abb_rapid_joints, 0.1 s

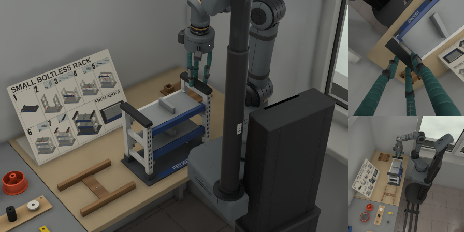R joints 37 -58 -11 120 -24 81 -9, 397 -20 268, 5 0 -100, -13 99 -1, 40. Torso joints 760. Base. Camera -937 861 1311, 69 -40 -60, -51 -86 -1
MoveAbsJ [37.1,-58.1,-11.1,120.2,-24.3,80.8,-9.3], vmax, fine, tool0;
g_MoveTo 39.8;
Set_torso [759.7];
Set_base [0.0,0.0,0.0];

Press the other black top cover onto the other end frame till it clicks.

MoveAbsJ [40.2,-62.1,-9.5,120.2,-23.6,78.6,-7.4], vmax, fine, tool0;
g_MoveTo 31.3;
